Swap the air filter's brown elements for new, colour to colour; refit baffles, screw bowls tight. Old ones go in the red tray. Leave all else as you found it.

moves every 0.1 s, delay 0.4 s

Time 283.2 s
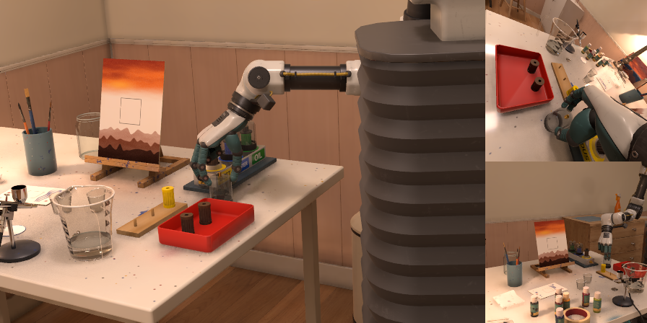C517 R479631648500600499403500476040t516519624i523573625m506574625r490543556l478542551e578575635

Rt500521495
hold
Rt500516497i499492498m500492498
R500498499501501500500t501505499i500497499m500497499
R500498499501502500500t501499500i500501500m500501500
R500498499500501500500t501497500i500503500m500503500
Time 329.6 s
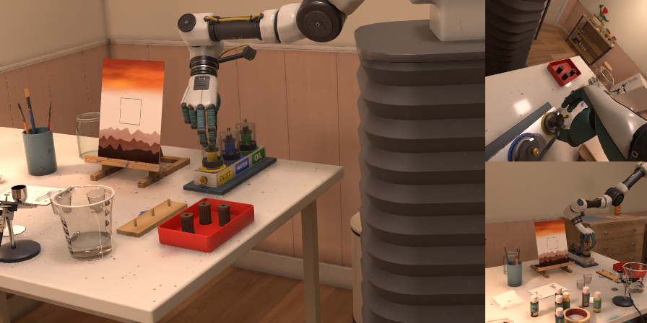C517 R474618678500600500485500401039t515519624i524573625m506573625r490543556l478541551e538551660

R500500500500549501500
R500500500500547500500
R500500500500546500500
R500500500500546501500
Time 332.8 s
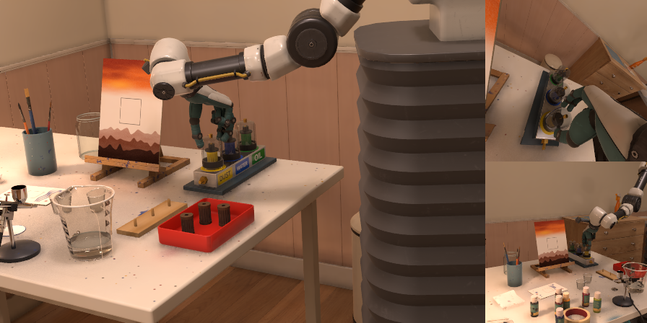C517 R474619678501600499572500569046t516515624i524576625m506576625r490543556l478541551e528558630

R501498500500448501500i499500500r500499504l501499505
R500498499501448501500r500500503
R500498499500447501500r500500502l500500503
R500498499500448501500r500500502
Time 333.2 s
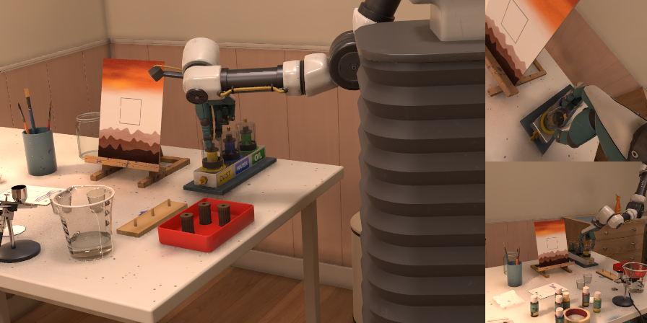C517 R475619678501600499497501600049t515515624i524578625m506578625r490540560l478540554e552572629

R500498500500448501500r500500502l500500502
R500499499499449500500r500500502
R499498499499451500500r500500502
R499498499499454501500
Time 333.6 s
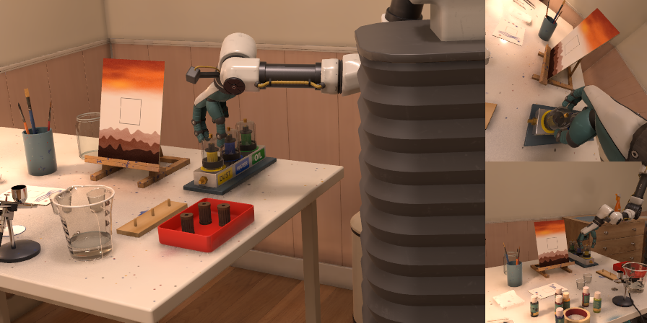C517 R475619678501600500436501576048t515515624i523578625m506578625r490540563l478539558e566574635

R500498500499456500500
R500498500499457500500
R499498500499456500500
R499498499499456500500
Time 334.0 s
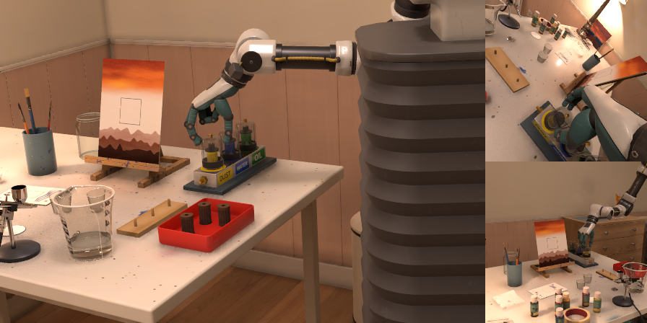C517 R475619678501600501401500513048t515515624i523578625m506578625r490540566l478539559e575569651

R499497499499455500500
R500497500499454499500
R500498499499455499500
R500498499500456500500
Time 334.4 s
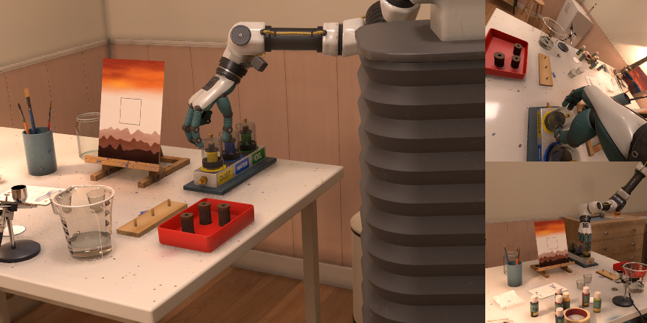C517 R475619678500600501413501451048t515515624i523578625m506578625r490540566l478539559e570562663

R500497498500464500500
R501496498500480499500
R502497498
hold
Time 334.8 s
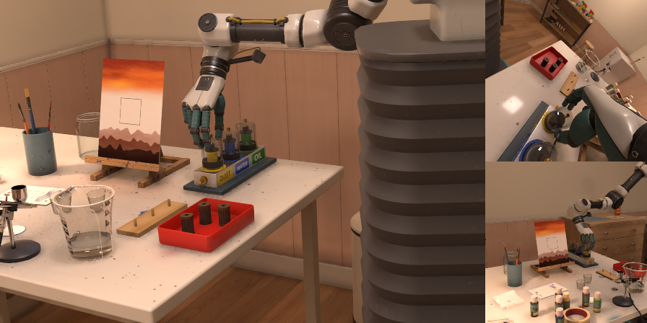C517 R474619678500600500462500408048t515515624i523578625m506578625r490540566l478539559e550556663

hold
hold
R500498499500502500500t500504500i500497500m500497500
R500498499500507500500t500505500i500495500m500495500
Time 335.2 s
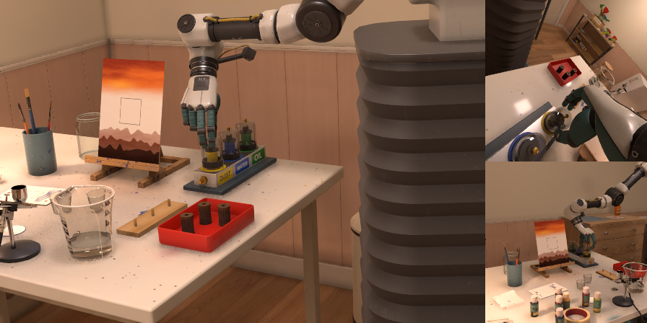C517 R474619678500600500486500401048t515515624i523578625m506578625r490540566l478539559e537550659

R501499500500521500500t500505500i500495500
R502498499500536500500t500499500i501500500m500496500
R503498499500544501500t501506499i500498499m500499499
R503498499500547501500t502514498i499494499m500495499r500500498l501500498
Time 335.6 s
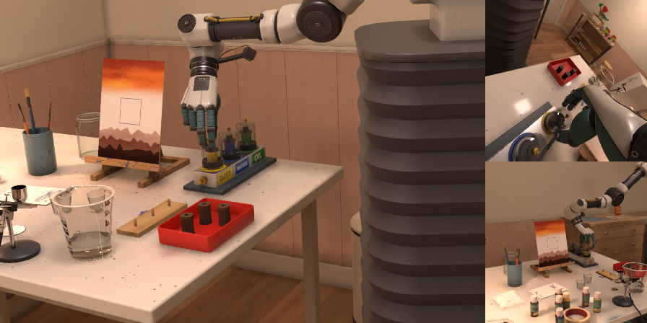C517 R474619678500600500484500401045t515517625i523577625m506577625r490540566l478539559e537550659

R501498499500547500500t503521495i499490498m500491497r500500497
R500498498500547500500m500489497r500500497l501500497
R500498498500546501500t503519496i499488498m500488497r500500497
R500498498500545501500r500500497l501500498
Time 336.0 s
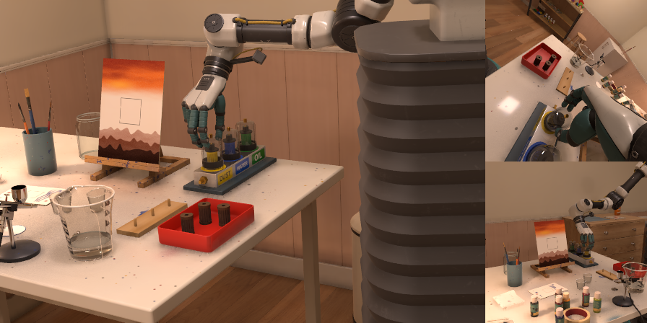C517 R474619678500600500437500423042t514518624i524575625m506575625r490540566l478539559e554557663

R500498498501545501500m499489497r500500497l500500498
R500498498501546500500r500500497l500500498
R500498498501548500500
R500498499501549500500t503520495m500490497r500501497l500501498
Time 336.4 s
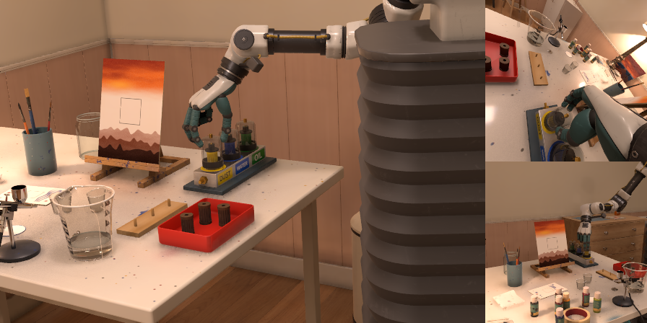C517 R474619678501600499401501487040t515520624i524575625m507575625r490540562l479539556e574565659

R500498499501551500500
R500498499501553500500
R500498499501554500500r499501499l500501499
R499498499501554499500
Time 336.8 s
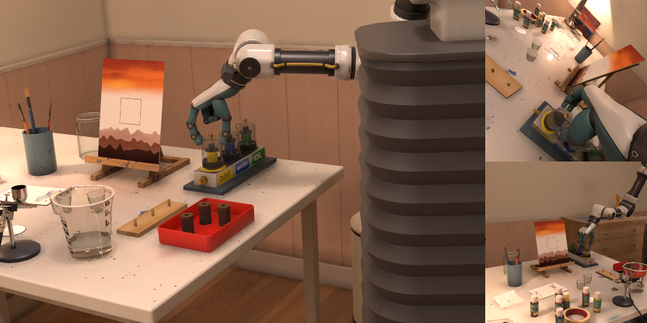C517 R474619678500600499415501553040t515520624i524575625m506574625r491540559l479540553e572572643

R499498499501555499500
R499498499501554499500i498490498r500502499l500501499
R500498499500554499500
R500498500500554500500
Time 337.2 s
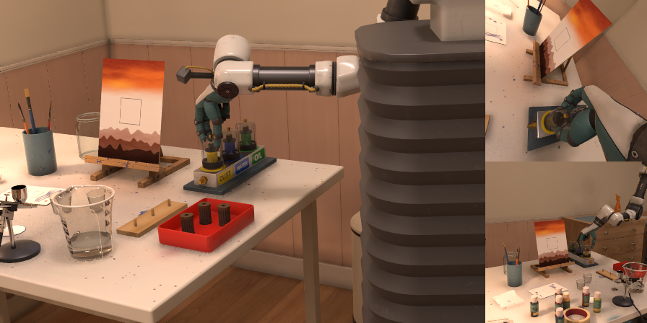C517 R474619678500600499477501597040t515519624i524574625m506574625r490541557l478541552e558573630

R500498500501554499500
R501497499501543499500
R501497499500523499500t505521496
hold
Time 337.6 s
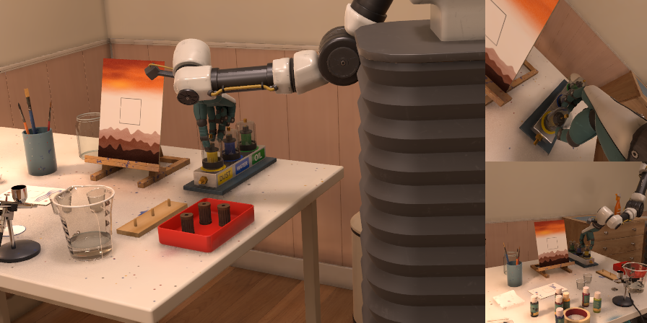C517 R474619678499600499545501589040t515519624i524574625m506574625r490543556l478542551e542567628

R501497500500501500500
hold
Rt502512498i499494499m500495499
R500498500500499500500t500501500i500499500m500499500
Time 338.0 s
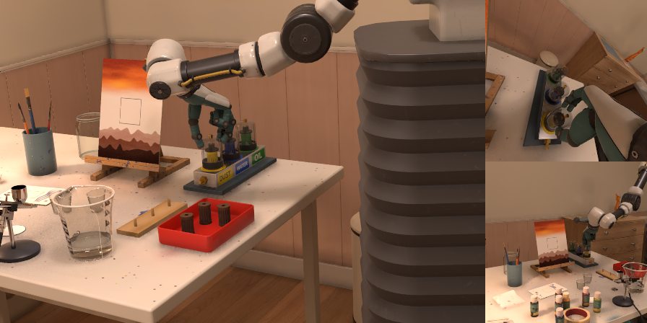C517 R474619678500600500582500558040t515519624i523574625m506574625r490543556l478542551e526556631

R500498500500496500500t500498500i500502500m500502500
R501498500500492500500t500497500i500503500m500504500
R501498499500482500500i500503500
R501498499500465500500i500501500m500501500
R501498498500453500500t500499500r500499501l500499501
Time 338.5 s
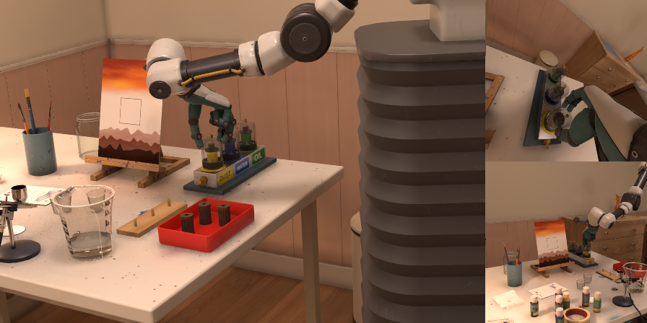C517 R474619678500600500581500558042t515518624i523575625m506574625r490543556l478542551e526556631

R502498498501449500500m501500500r500499502l500500503
R502498499501448500500m500501500r500498506l500499504
R501499500500448500500i500501500m500501500r500499504l501497504
R500499500500448501500r500497504l501498505
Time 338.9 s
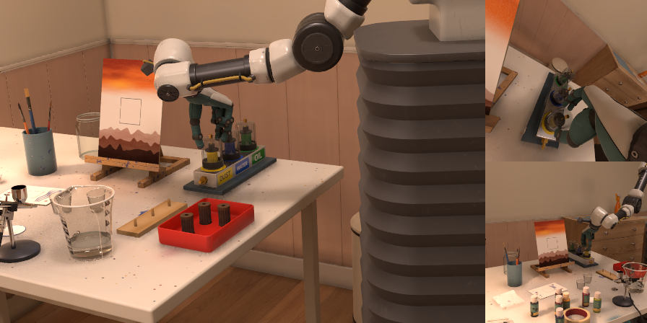C517 R474619678500600499561501579047t515516624i523578625m506578625r490543556l478542551e533562629

R500499499500448501500r500498503
R501498499500448500500r500499503
R500498499499448500500l500500502
R500499499499449501500
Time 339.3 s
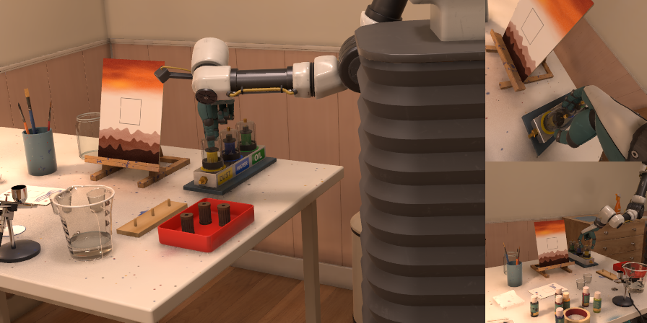C517 R474619678501600500480500598048t515515624i523578625m506578625r490541561l478539556e559573631

R500499499499451501500r500501501
R500499499499453500500r500501501
R499498500499455500500r500501501
R499498500499456500500
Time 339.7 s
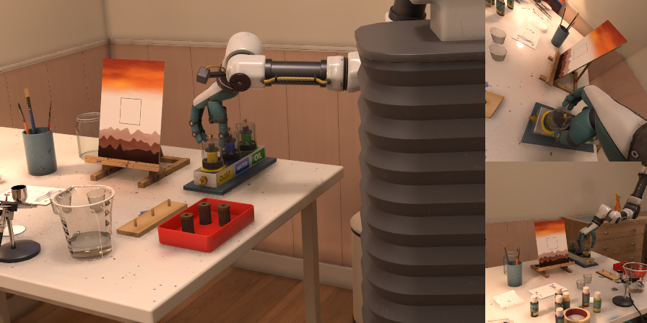C517 R474619678501600500423501564048t515515624i523578625m506578625r490539564l478539559e570573640

R500498500499457500500
R500498500499456500500
R500498500499456499500
R499498499499454499500
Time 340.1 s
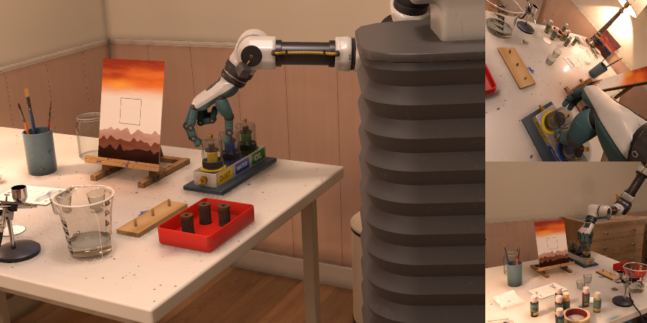C517 R474619678500600501400500499049t515515624i523578625m506578625r490540565l478539560e575567656

R499498499499454500500
R500497499499456500500
R500497499499458499500
R501497497499470499500
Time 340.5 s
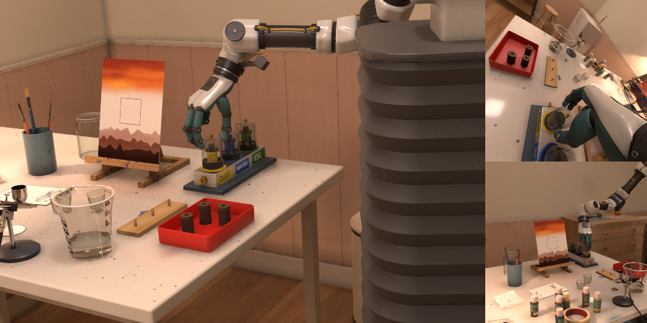C517 R475619678500600501421501439049t515515624i523578625m506578625r490540566l478539560e564560664

hold
hold
R502498499501500500500
hold
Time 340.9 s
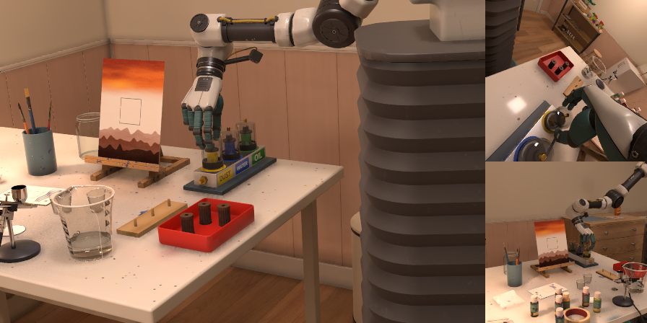C517 R474619678500600500480500402049t515515624i523579625m506578625r490540566l478539560e537551660

R501498499500500500500t500503500i500498500m500498500
R501498499500501500500t500505500i500495500m500495500
R501498499500504500500t500505500
R501498499500516500500t499500500i500496500m500495500
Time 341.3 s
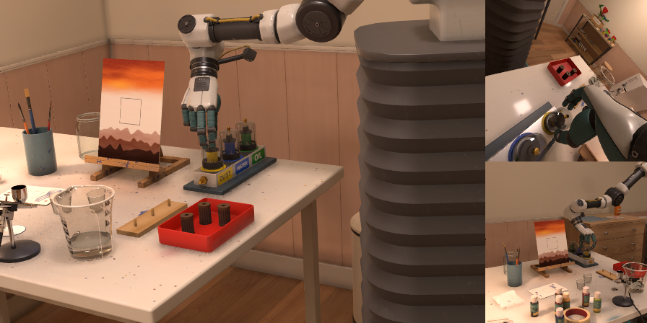C517 R474619678500600500486500401049t515515624i523579625m506578625r490540566l478539560e537550659

R501498500501532500500t500504500i500499500m500499500
R502498500500542500500t501513498i500496500m500496499r500500498l501500498
R502498499500547501500t502521496i499492499m500492498r500500497
R501499498500548501500i499490498m500490497r500500497l501500497
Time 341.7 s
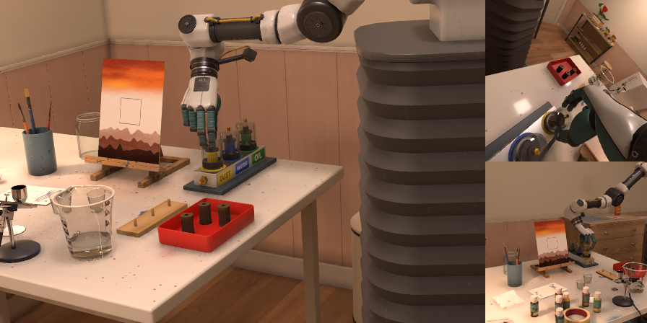C517 R474619678500600500484500401043t515517625i523575625m506575625r490540566l478539560e537551660

R501498498500547500500t503520496i499488498m500488497r500500497
R501498498500546500500r500500497l501500497
R500498498500545501500r500500497
R500498498500544501500t504521495r500500497l500500498
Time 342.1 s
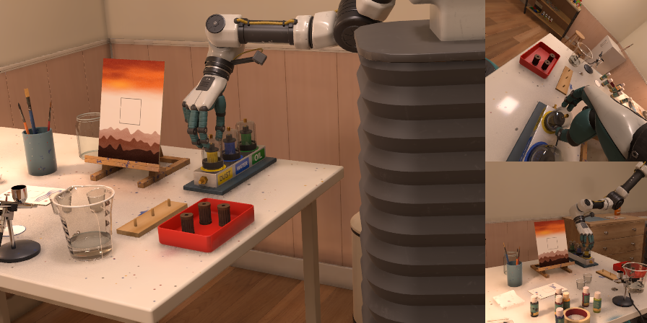C517 R474619678501600500434501425041t514519624i524575626m506575625r490540564l479539558e558558664

R501498498501545500500t505521495r500501497l500500498
R500498499501547500500
R500499499501549500500l500501498
R500499498501551500500r499501499
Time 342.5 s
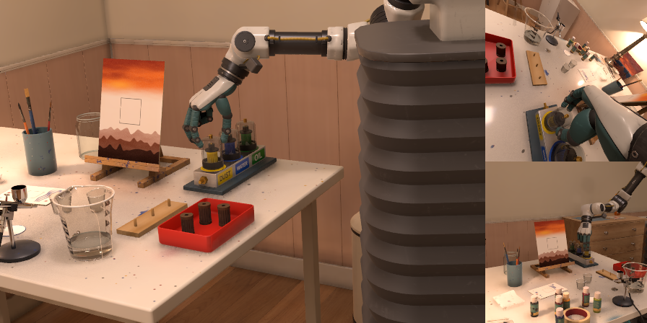C517 R474619678500600499400500491040t514519624i524574626m507575625r490540560l479539555e574566657

R500498498501553500500
R500499498501553499500
R499499499501554499500r500501499l500501499
R499498499500555499500
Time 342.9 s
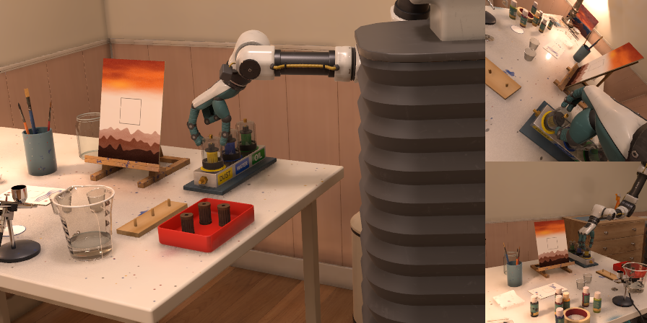C517 R474619678500600499412500548040t516520624i524575626m507574626r491541558l479540553e573572645

R499498499500553499500
R499498499501554499500
R499498499501554499500
R500498499500554499500
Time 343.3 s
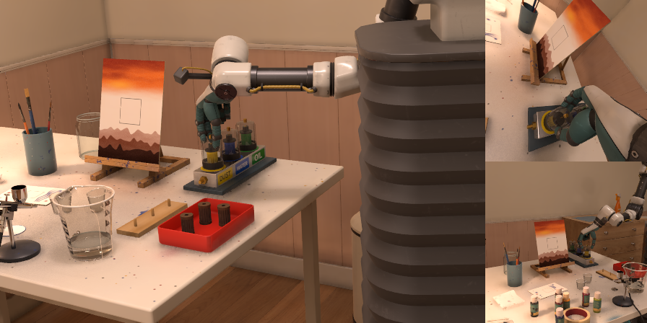C517 R475619678500600499472501596040t516519624i524574626m507574625r490542557l478541552e559573631

R500498499500549499500
R500498500500530499500
R501497500
R501497499500502500500
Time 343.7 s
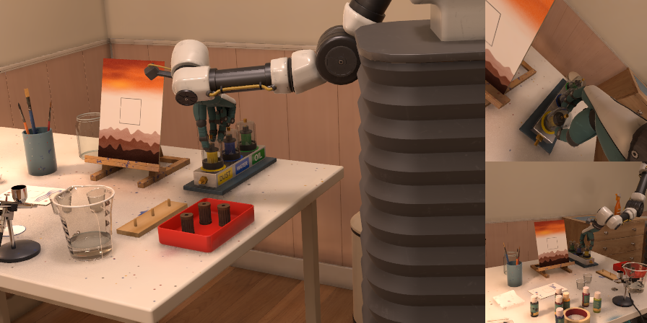C517 R474619678500600500556500583040t516519624i524574626m507574625r490542556l478541551e533562629

hold
hold
R500498500500499500500t502515497i499493499m499492498r500501500
R500498500500497500500t501504500i500498500m500498500r500501500
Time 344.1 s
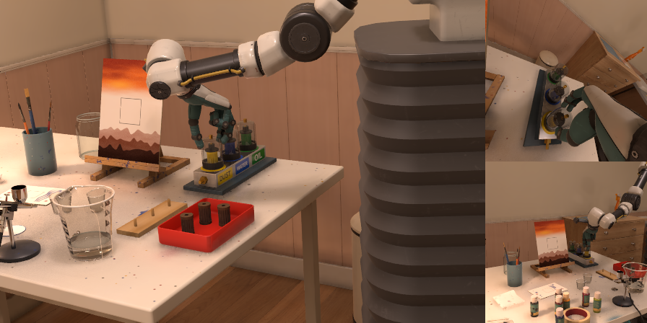C517 R474619678500600500582500558040t515519624i524574626m507574625r490542556l478541551e526556631

R501498499500494500500t500499500i500501500m500501500r500499500
R501498499500487500500t500497500i500503500m501504500r500499500
R500499499500472500500t500497500i500504500m500504500
R501499499500457500500m500503500
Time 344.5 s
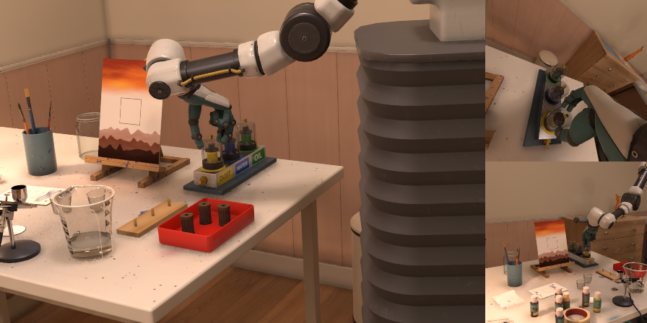C517 R474619678500600500581500558041t516519624i524574626m506574626r490542556l478541551e526556631

R502498499500449501500r500499502l500499501
R502498499500447501500r500498503l501497503
R501498499501448500500r500499506l501499505
R501499499501448500500t500501500l500499504
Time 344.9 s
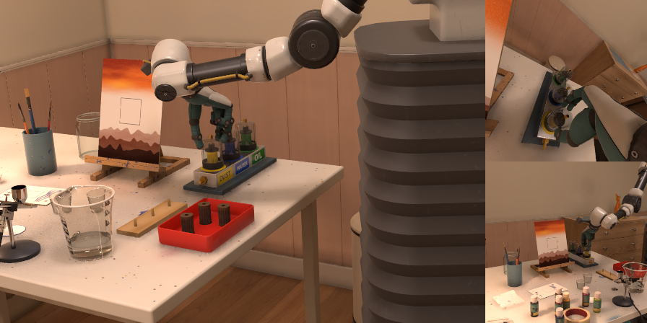C517 R474619678500600499567500574047t516516625i524577626m507577626r490542556l478541551e531560629

R501499499500447500500r500500503l500500502
R501498499500447501500r500500502l500500502
R500498499499448501500r500500502
R500499499499449500500r500500502l501500502
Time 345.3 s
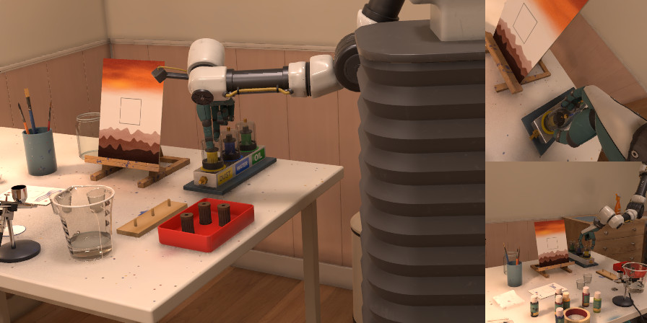C517 R474619678500600500498500600049t516514625i524579626m506579626r490540560l479539554e552572628

R500499500500450500500r500500502
R500499500499452500500r500500502l500500502
R500499499499454500500l500500501
R500498499499455500500
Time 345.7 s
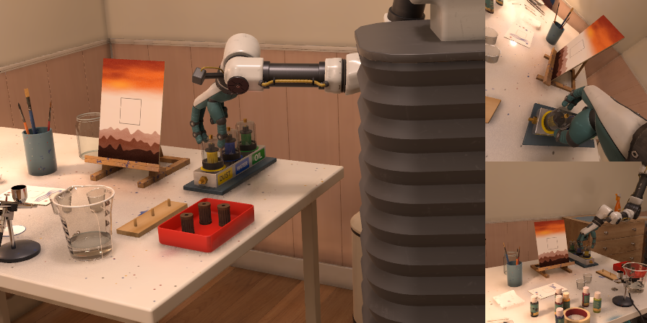C517 R474619678501600500422500563049t516515625i524579626m506579626r490540564l478539558e572573642

R500498499499456500500
R499498500499457500500
R499498500499457500500
R500498500499455499500
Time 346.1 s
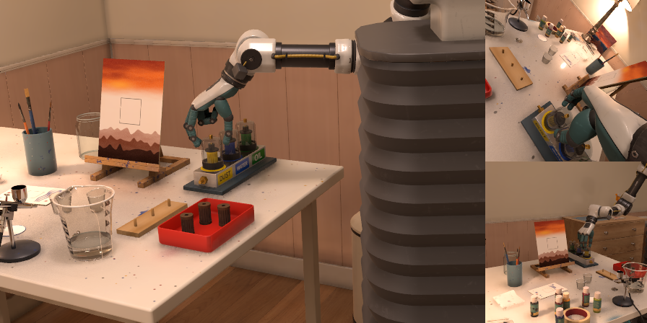C517 R475619678500600501400501497049t516515625i524579626m506579626r490540566l479539559e574566658

R500498499499453499500
R500498499499455499500
R500498499499458499500
R501497498499464500500
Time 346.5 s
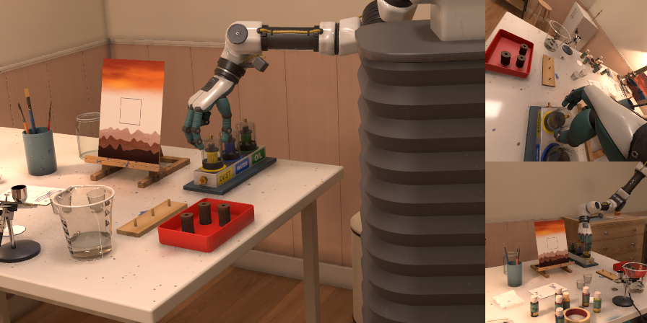C517 R474619678500600501417501444049t516515625i524579626m506579626r490540566l479539559e566561663

R501496497499479500500
hold
R502498498501499499500
R502498499
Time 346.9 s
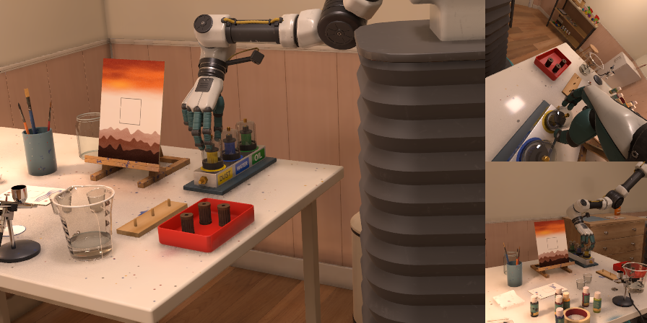C517 R474620679500600500474500403049t516515625i524579626m506579626r490540566l479539559e539552660

hold
hold
R501498499500502500500t499503500i500497500m500497500
R501498499500507500500t499505500i500494500m500494500
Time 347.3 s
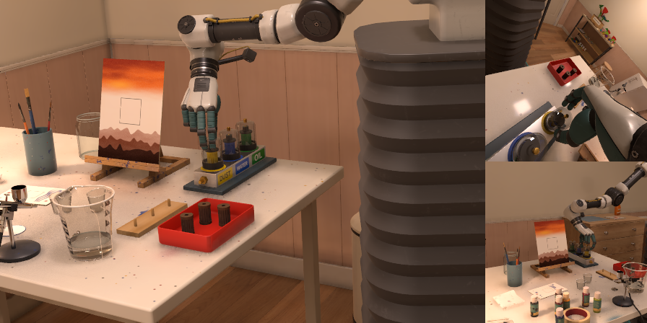C517 R474619678500600500486500401049t516515625i524579626m506579626r490540566l479539559e536550659

R502498500500520500500t500505500
R502498499500534500500t500500499m500499500
R502498499500542501500t501508499i499496499m500496499r500500499
R502498499500547501500t502516497i499492498m500492497r500500497l500500498
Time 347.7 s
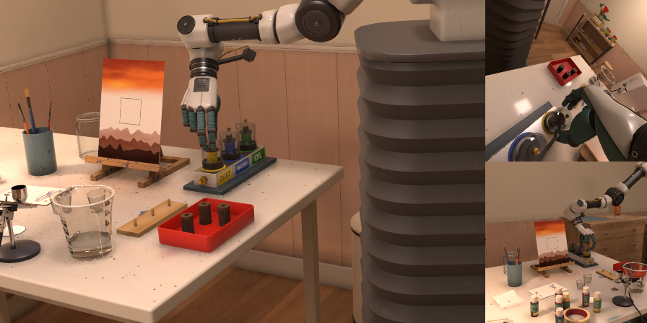C517 R474619678500600500485500401047t515516625i524578626m506578626r490540566l479539559e536550659

R501498499500548501500t502521495i498490497m499489496l501500497
R500498499500547500500t503520496i498489498r500500497
R500498498500545500500t503519496r500500497l501501497
R500498498501544501500r500500497
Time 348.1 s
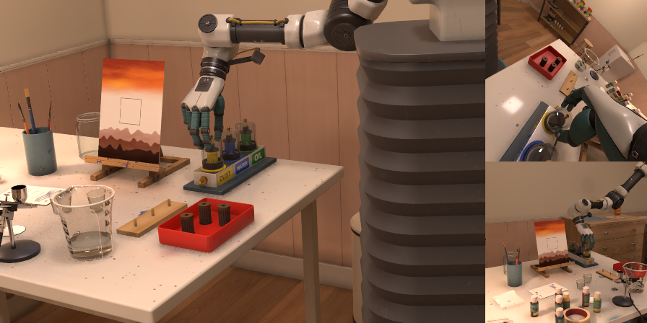C517 R474619678501600500445501416042t514518624i524575626m506575626r490540566l479539559e553557663

R500498499501544501500t502519496r500500497l500500498
R500498499501546501500r500500497l500500498
R500498499501548500500
R500498499500549500500r500501498l500501498
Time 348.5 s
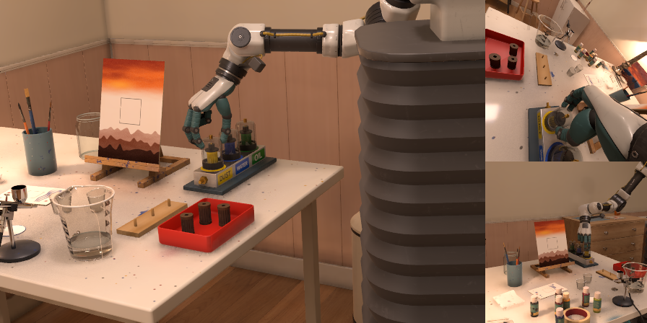C517 R474619678501600499403501478039t515520624i524574625m505575625r490540562l479540555e573565659

R500498499501551500500
R500498499501553499500
R500498499501554499500m501490497r499501499l500501499
R501498500501554499500
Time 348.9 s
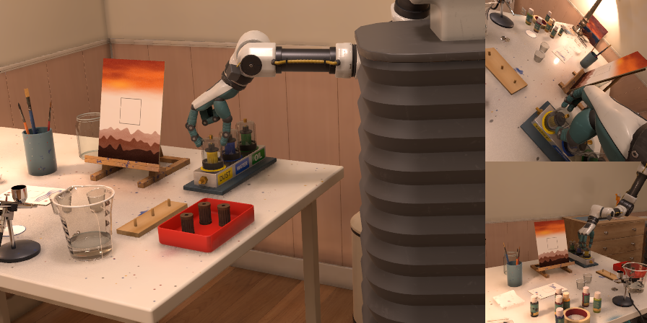C517 R474619678500600499407500536039t515520624i524574626m505575625r491540559l479540553e574571647

R501498500501554499500
R500498499501553500500t501519496r500501499
R500498499501553500500
R501498499500553500500
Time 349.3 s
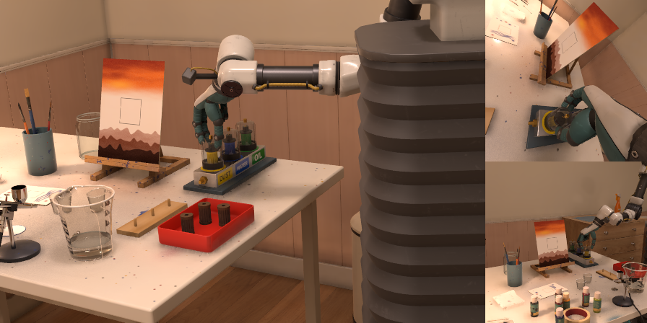C517 R474620678500600499457501590039t515520624i524574626m506575625r490541557l479541552e562574632

R501498499500553500500
R501498499500545499500
R502497499500525499500
R502497499500508500500
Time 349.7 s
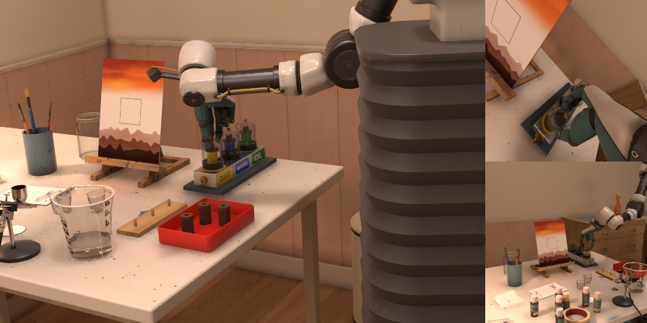C517 R474620678500600500534500594040t515520624i524574625m507574625r490542556l478541551e542568628

hold
hold
R501498499500499500500t501512498i499494499m500494499
R501498499500497500500t500502500i500499500m500499500
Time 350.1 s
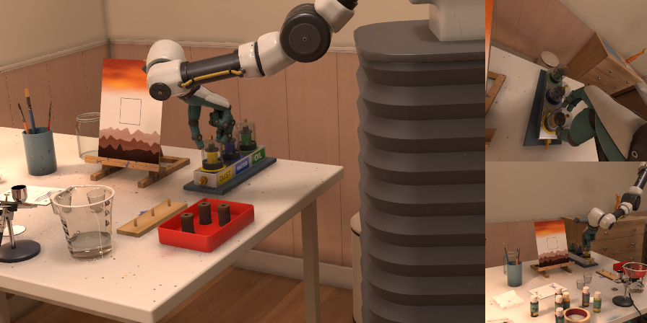C517 R474620678500600500581500558040t514520624i524574625m507574625r490542556l478541551e525555631

R501498499500493500500t500498500i500502500m500502500
R501498499500487500500t500497500i500504500m500504500
R501498499500472500500t499497500
R501499499500457500500
